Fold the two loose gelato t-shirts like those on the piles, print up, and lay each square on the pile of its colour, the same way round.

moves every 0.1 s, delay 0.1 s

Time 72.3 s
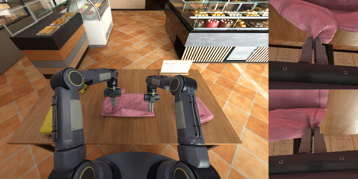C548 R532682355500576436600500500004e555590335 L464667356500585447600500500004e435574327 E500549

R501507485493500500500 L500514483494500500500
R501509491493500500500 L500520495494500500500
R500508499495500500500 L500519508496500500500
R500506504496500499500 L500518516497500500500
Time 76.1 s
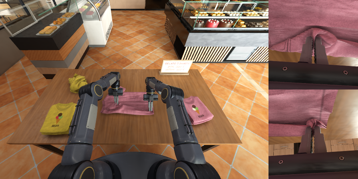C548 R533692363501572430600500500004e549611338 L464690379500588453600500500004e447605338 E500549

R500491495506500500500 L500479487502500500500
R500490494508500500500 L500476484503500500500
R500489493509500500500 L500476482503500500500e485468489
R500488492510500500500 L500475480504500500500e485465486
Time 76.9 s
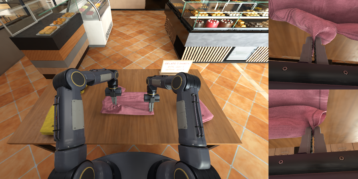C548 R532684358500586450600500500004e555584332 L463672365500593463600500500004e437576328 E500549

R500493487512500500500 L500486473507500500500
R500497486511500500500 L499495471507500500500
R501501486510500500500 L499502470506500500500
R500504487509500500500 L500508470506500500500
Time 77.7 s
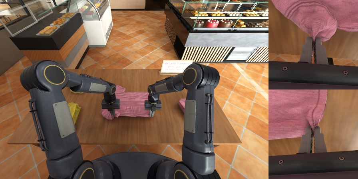C548 R532685348500597475600500500004e558566322 L463673343500598482600500500004e432557313 E500549

R500507487509500500500 L500516474505500500500
R500508487510500500500 L500517475505500500500
R501509487510500500500 L500519475505500500500
R501508487510500500500 L500519476505500500500
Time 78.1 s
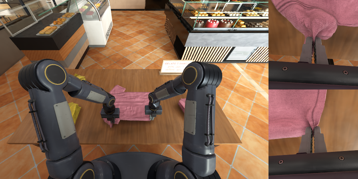C548 R532688343500599489600500500004e556561319 L463681333500599489600500500004e434554311 E500549

R500508486510500500500 L500518476505500500500
R500506485508500500500 L499515477505500500500
R500505484505500500500 L499512479504500500500
R500504485503500500500 L500509482503500500500
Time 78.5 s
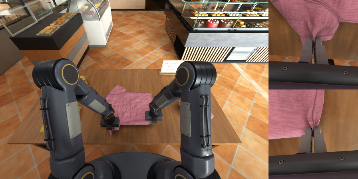C548 R532691337500600501600500500004e549558317 L463688323500600496600500500004e443554313 E500549

R500504487503500500500 L500507484502500500500
R500502490 L499505487502500500500
R500501492 L499503490
L500501494
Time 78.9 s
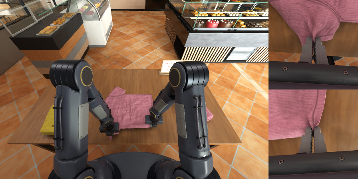C548 R532693333500600505600500500004e542557316 L463691318500600500600500500004e455554313 E500549

R501500498
R500500499501500500500
hold
hold
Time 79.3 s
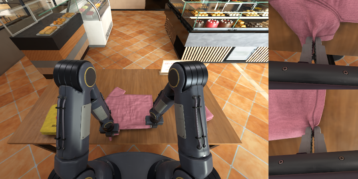C548 R532693332500600505600500500004e541557316 L463691317500600500600500500004e457554313 E500549

hold
hold
R500498500500502500500 L500498502500497500500
R500497501499505500500 L500496504500495500500
R500496503499510500500 L500493507500492500500
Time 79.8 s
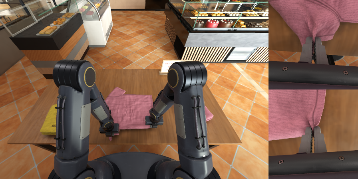C548 R532693332500600505600500499004e541557316 L463691317500600500600500502004e456554313 E500549

R500495504498513500500 L500491510500489500500
R500494505498516500500 L500489513500486500500
R500493505498517500500 L500489513500485500500e483495495
R501493506498518500500 L500489513501484500500e486496494
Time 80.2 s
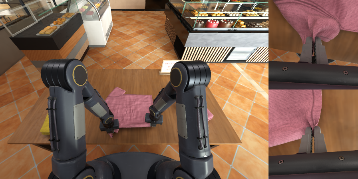C548 R532691334500600502598500481004e543557315 L463688322500600500599500517004e450552311 E500549

R501494505498518501500 L500489514501483500500e489496494
R500495505499518501500 L500489513500483500500
R500494505500518500500 L500488513500483500500
R500494505500519500500e499498498 L499489512500482500500
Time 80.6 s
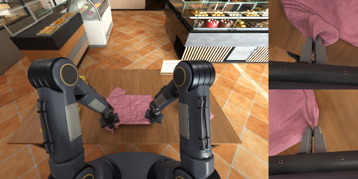C548 R532688336500600500590500457004e545556314 L463683327500600500592500539004e445550309 E500549

R500495505500519500500e500498499 L500489512500482500500
R501495505500519500500 L500489512500481500500
R501495505501518500500 L500490512500482501500
R500496505500518500500 L500491511500482501500
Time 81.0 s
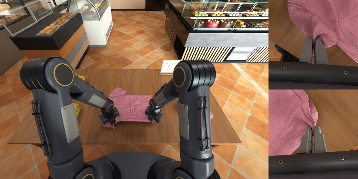C548 R532687339500600500576500435004e544555313 L463679333501600500579500562005e444548306 E500549

R500496505500518500500 L500491510500482500500
R500496504500518501500 L500492510499482500500
R500496503500518503500 L499492510499482501500
R501496504499518503500 L500492510499482501500
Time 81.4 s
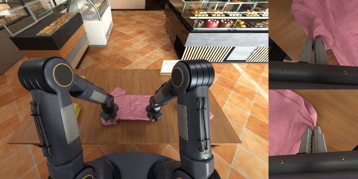C548 R532685341499600500554501416004e543554312 L463675338500600499558501582005e446547305 E500549

R501496504499518503500 L500492510499482501500
R501497503499518503500 L500493509498482500500
R501497504499518503500 L500494510498482500500
R501498504499518503500 L499496510499482501500
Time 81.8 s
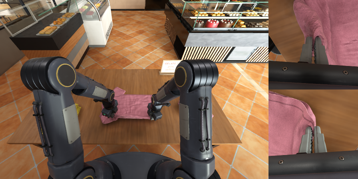C548 R532684343494600499533501406004e545553312 L463672342500600497538503593005e447547305 E500549

R501499505499518503500 L499497509499482501500
R501500504499518503500 L499500509498483500500
R501501505498518503500 L500503510498483498500
R501502505498518503500 L499506510498484498500
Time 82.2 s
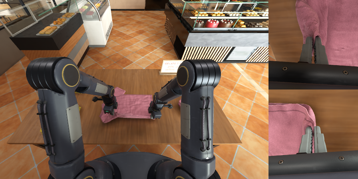C548 R532683345489599500508501400004e547554313 L463671346501600494513505599004e448548307 E500549

R501503505498518504500 L499508510497484498500
R501504505497518504500 L500509510497484498500
R501505505497518503500 L500510510498484498500
R500505505497518503500 L499510510498484498500
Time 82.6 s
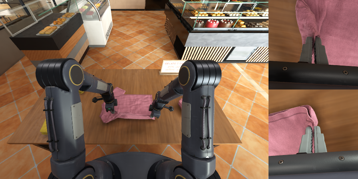C548 R533685347484599500482497402004e549556315 L463675351506599491490510599004e448552312 E500549

R501505505497518503500 L499511510498484498500e496513513
R501504505497517503500 L499510510497484499500e498513512
R501504505497517504500 L500510510497484500500e502514512
R501504505496517504500 L500510509497485501500
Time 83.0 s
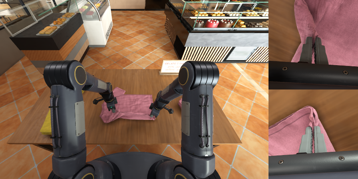C548 R533687350479598500458491410004e551558317 L463679355511599489468514594005e448558316 E500549

R501505505495518503500 L500510510497484501500
R500504505496518503500 L499510510496484500500
R500504505496517503500 L499510510496484500500
R501505505496517503500 L499510510496484500500
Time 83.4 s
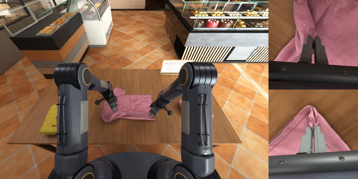C548 R533689352474597500438483423004e552561319 L463684360513598487448518583005e449563321 E500549

R501505505495517503500e506508506 L500510510497485501500
R501504505495518503500e505508506 L499509510496485501500
R501504504495517502500 L500508509496485501500
R501505505494517502500 L499508510495484501500
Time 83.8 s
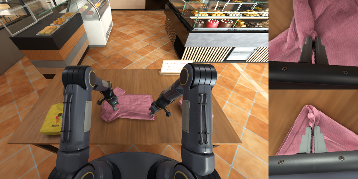C548 R533691355469595500422475442004e554564321 L463688364516597484430522568005e451569325 E500549

R501505505494517502500 L500508509496485501500
R501504505495516501500 L500507509496486501500
R501503503496513501500 L500506508497488501500
R501502502497510501500 L499504506497490501500
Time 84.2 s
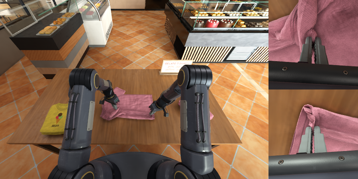C548 R533693357467594500412469465004e553567323 L463692368518596481417525550005e452575328 E500549

R501501502498508501500 L500502504498493500500
R500500501499504500500 L500501501
hold
hold
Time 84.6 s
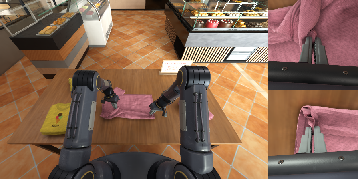C548 R533694358466594500409467476004e553568324 L463693371520596480412527540005e453578330 E500549

hold
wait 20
L499499499500500500505
hold
hold
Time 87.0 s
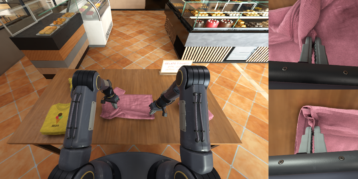C548 R533694358466594500409467476004e553568324 L463693370520596480412527540005e452578330 E500549

hold
hold
L501500499500500501497
hold
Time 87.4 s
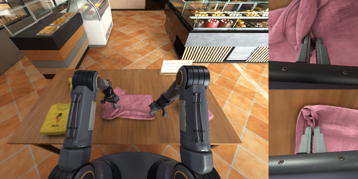C548 R533694358466594500409467476004e553568324 L462693371520596480412527540009e452578330 E500549

hold
hold
hold
L500499499501500500505
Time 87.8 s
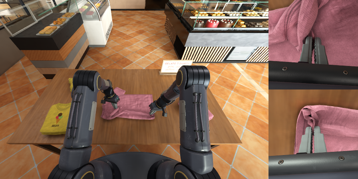C548 R533694358466594500409467476004e553568324 L463693370519596480412526540004e453578330 E500549

hold
hold
hold
hold
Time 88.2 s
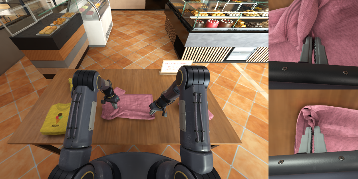C548 R533694358466594500409467476004e553568324 L463693370519596481412526540008e453577330 E500549

hold
L499499499500500500509
hold
L500499500500500500508
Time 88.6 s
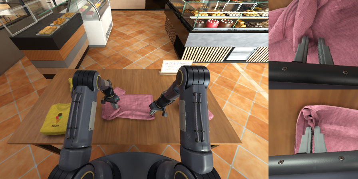C548 R533694358466594500409467476004e553568324 L462693370519596481412526540018e453577330 E500549

hold
hold
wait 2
L499495499501501500500
L498489499502503501507
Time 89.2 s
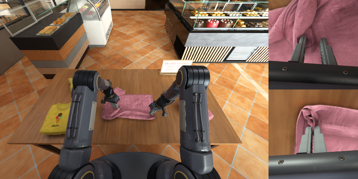C548 R533694358466594500409467476004e553568324 L462693371519596481412526541026e453577330 E500549

L498483500504507502500
L498479501506510502511
L497478502506512502500
L497480502505514501503
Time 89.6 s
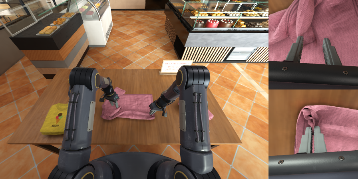C548 R533694358466594500409467476004e553568324 L462686371515598485417521551037e454572327 E500549

L499482502504515500500
L499483502504515500504
L499486502503515500500
L499489502503514500500
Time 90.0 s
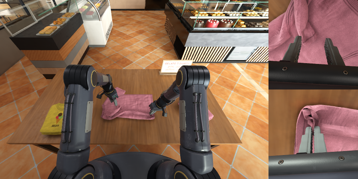C548 R533694358466594500409467476004e553568324 L461679373512599488429517569044e453566323 E500549

L499493502503512500500
L499495501503509500500
L500498500501505500500
hold
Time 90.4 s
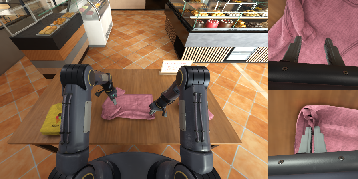C548 R533694358466594500409467476004e553568324 L460676374510599490441514580044e452564322 E500549

hold
hold
L502499499501498501500
L505500498502495502500
L510502498503491503500
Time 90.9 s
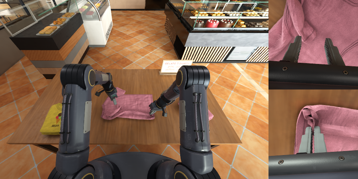C548 R533694358466594500409467476004e553568324 L461676374510599490441514579044e453564322 E500549

L512504498503488504497
L512506498503486504500
L511508498503486505500
L510510498504486505500
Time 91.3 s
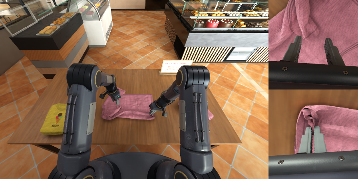C548 R533694358466594500409467476004e553568324 L465678373506600495428507569041e459563321 E500549

L510512497503486505500
L508515497502486503500
L508519497501486501500
L505521498500488500500
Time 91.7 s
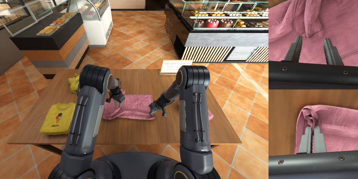C548 R533694358466594500409467476004e553568324 L469683373500600500416500554041e468566321 E500549

L502521499500492500500
L500517499
L500512499
hold
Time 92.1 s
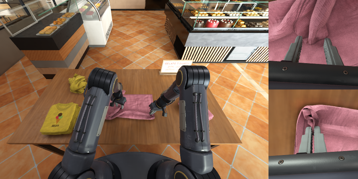C548 R533694358466594500409467476004e553568324 L471692372500600499410500543041e471572323 E500549

L500501499
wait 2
L500500499500500500491
hold
L500499499
hold
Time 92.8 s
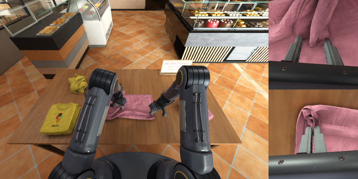C548 R533694358466594500409467476004e553568324 L471694372500600500410500543041e472573324 E500549

hold
hold
L500499499500500500492
hold
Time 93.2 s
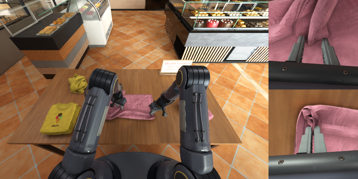C548 R533694358466594500409467476004e553568324 L471694372500600500410500543032e472573324 E500549

hold
hold
L499499499501500500492
hold
hold
